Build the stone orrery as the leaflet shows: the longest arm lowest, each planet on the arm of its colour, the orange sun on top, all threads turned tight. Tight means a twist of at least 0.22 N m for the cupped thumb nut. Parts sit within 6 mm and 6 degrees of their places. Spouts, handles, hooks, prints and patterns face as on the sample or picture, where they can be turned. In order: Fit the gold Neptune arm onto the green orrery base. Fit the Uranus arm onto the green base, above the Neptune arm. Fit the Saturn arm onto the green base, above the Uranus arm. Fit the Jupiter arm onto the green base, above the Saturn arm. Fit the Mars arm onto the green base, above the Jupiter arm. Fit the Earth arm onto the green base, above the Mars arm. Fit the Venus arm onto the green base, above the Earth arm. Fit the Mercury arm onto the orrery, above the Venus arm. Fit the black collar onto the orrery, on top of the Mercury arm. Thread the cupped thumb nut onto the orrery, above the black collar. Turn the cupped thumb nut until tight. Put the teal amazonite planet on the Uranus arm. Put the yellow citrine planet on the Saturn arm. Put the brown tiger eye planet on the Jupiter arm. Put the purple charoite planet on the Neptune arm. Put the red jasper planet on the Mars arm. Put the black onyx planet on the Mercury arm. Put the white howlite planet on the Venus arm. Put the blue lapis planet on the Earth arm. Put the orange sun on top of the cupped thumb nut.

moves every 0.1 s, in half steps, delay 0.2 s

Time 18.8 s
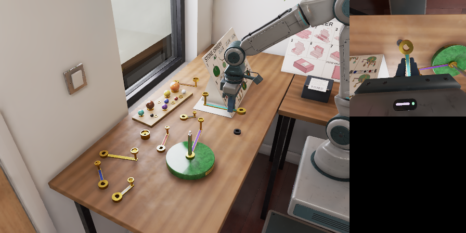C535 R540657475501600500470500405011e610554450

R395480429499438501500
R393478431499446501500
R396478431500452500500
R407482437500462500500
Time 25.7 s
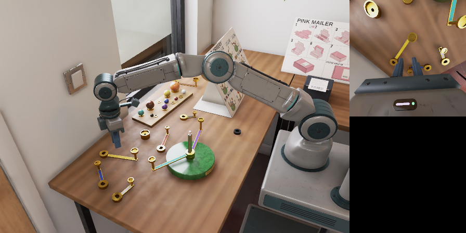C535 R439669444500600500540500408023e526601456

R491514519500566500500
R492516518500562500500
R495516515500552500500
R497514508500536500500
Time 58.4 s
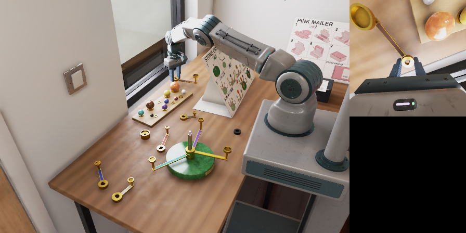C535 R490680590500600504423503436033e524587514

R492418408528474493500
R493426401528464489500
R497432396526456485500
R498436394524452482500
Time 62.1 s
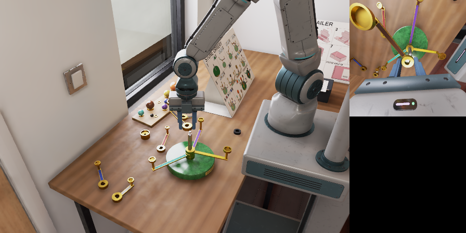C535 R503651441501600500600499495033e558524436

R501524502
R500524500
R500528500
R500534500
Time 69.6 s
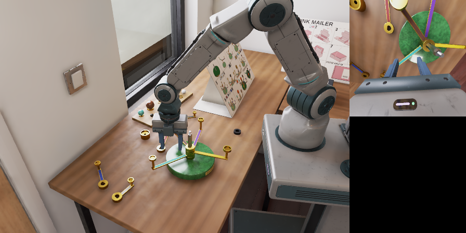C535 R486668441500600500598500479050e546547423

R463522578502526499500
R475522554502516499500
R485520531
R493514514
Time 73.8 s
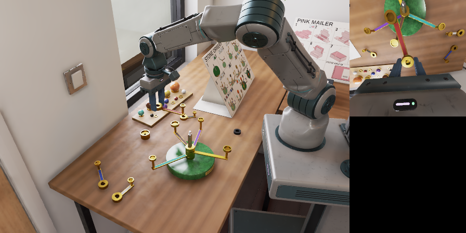C535 R479640461500600501428500430033e545552411

R555488465500588500500e542500446
R558498462500588500500e540508440
R557514458499586498500e537516437
R557528458499582498500e533526436
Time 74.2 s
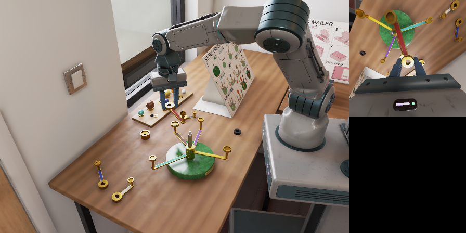C535 R491637453500600501401500488033e554552399

R545542467500568500500e518532444
R531548477500552500500
R516542490500534500500
R505530497500520500500
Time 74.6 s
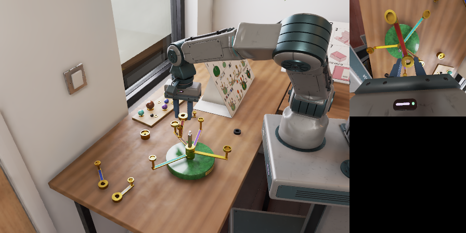C535 R500645446500600501408500538033e558558387

R502516499
hold
hold
hold
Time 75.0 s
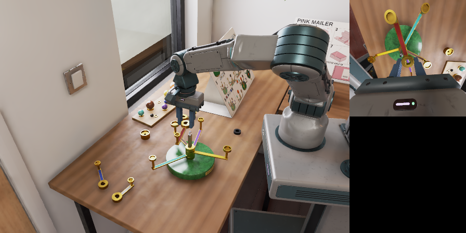C535 R501650446500600501411500546033e557560385

R508500492500502500500
R516504481
R517514479
R512524484
R506528492
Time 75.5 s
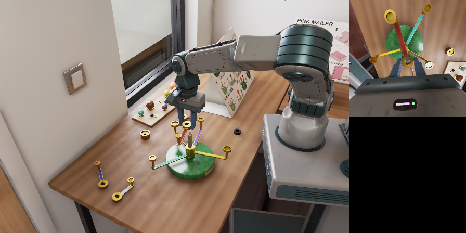C535 R503650443500600501412500547033e560560384

R503524497498500501500
R502524501
R501526502
R500536500e481520492
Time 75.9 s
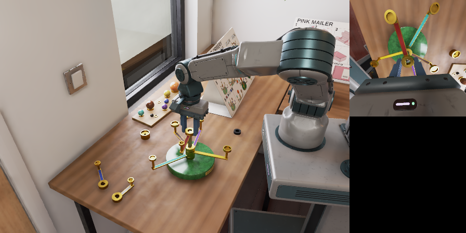C535 R505656442500600500412500547033e559561383

R500546500
R501548502
R501544502
R500530500
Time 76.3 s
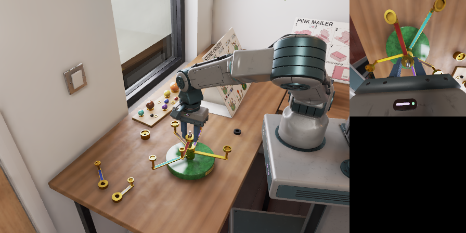C535 R504664442500600500412500547033e554565382

R500518500
hold
hold
hold
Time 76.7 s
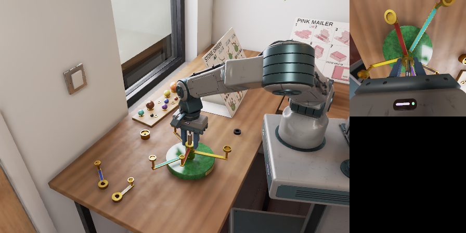C535 R504670442500600500412500547033e552567383

R500500500500500500512
hold
hold
hold
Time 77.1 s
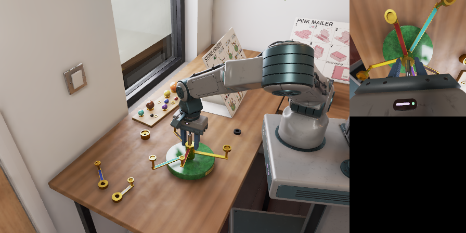C535 R504670442500600500412500547045e552567383

R501492502
R501480502
R498472492500496500500
R492468479500486500500
R483466465500470500500e529488492
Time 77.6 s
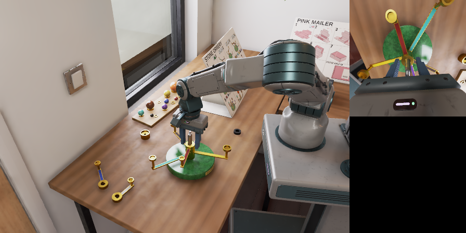C535 R504668442500600500412500547045e554565383

R475468451500452500500
R464470443500436500500
R458474443500424500500
R453478448500418500505e505484511
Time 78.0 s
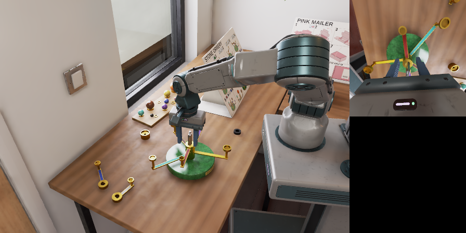C535 R500661433500600500402500521045e560562382

R451482455500416500500e495490514
R451488461500416500500e486490518
R450490468500416500500e479490524
R450492474500414500500e476494525
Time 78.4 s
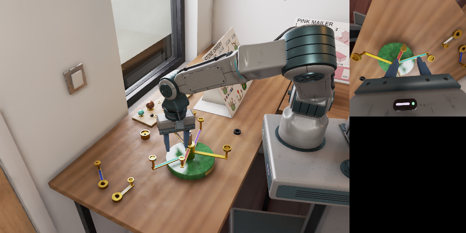C535 R490656422500600500408500461050e559559385

R449496478500414500500e471500524
R447500481498416501500e467502525
R446502485498416501500e464504528
R447504489500416500500e464506528
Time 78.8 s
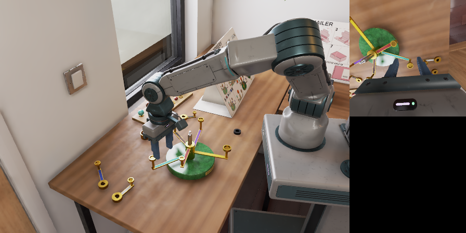C535 R479655416500600501449501414050e553559390

R448504491501414502500e462510527
R447506493500414500500e462512527
R447508495500416500500e458516530
R446512498498416501500e458518530
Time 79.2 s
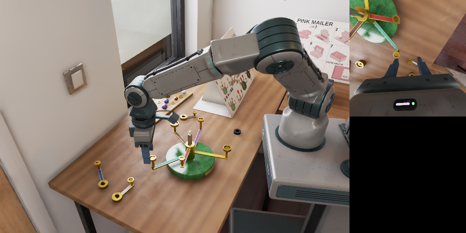C535 R468656414500600501510501400050e544561396

R446512498498414501500e458522530
R444512500500414500500e457526532
R443514503501414502500e455530533
R439516504501414502500e453534533
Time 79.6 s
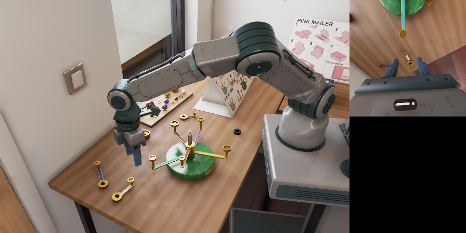C535 R456659413501600500567500426050e535566403

R437520504500414500500e449542536
R435524505500416500500e448552537
R431530506498418501500e446564537
R437536504498428501500
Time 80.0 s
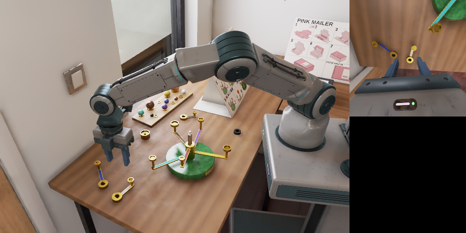C535 R443662414501600501598499480050e524575411

R447542504500442500500
R465540501501458502500
R482530501499474502500
R494518500499486502500
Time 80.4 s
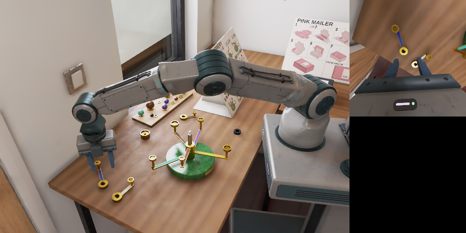C535 R431671415501600500596499529050e515589417

hold
hold
R502500499
hold
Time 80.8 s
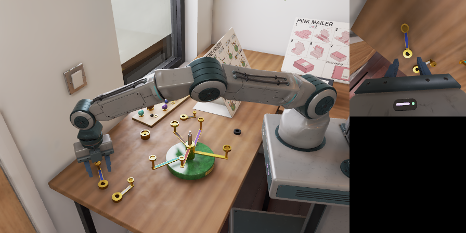C535 R429674415500600500592500538050e514591417

hold
R500510500
R500522500
R498542501
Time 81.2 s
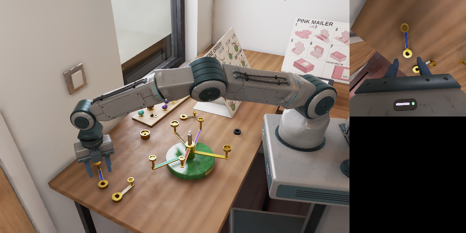C535 R429675414500600500593500538050e514591417

R498556501
R499556502
R500544500
R500528500500500500500
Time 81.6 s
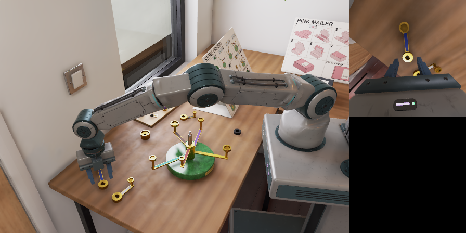C535 R429685415500600500593500538050e512596418

R500518500
R500508500
hold
hold
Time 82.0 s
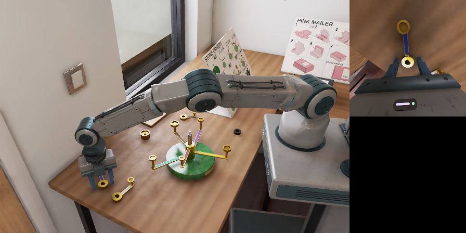C535 R429690415500600500593500538050e511599418

R500500500500500500460
R500500500500500500460
R500500500500500500461
hold
